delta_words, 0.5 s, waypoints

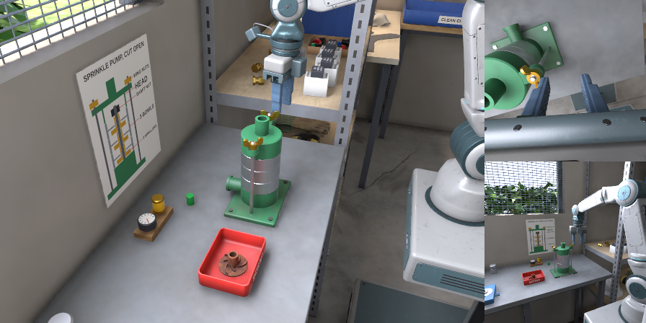R 94 417 852, -1 100 0, 53 0 85, 40. Base. Camera 629, 0 56 83, 100 -1 0

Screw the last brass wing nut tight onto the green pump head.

R left 31 near 22 ccw 10 B500500500
